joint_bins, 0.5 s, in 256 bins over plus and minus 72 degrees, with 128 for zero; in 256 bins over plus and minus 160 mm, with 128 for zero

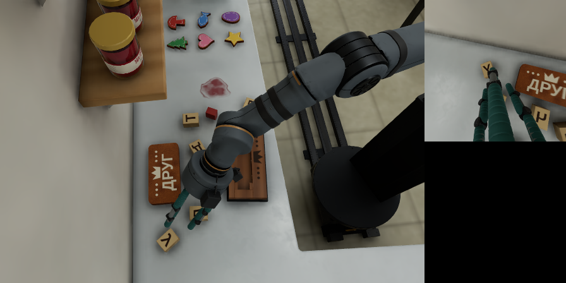R joints 37 -32 78 46 23 28 -74, 853 -86 65, 57 16 -81, 55 -80 22, 55. Torso joints 954. Base. Camera 824 82 839, -16 -38 -91, -90 44 -2

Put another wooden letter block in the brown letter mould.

108 150 149 92 134 134 108 109 128 128 128 128
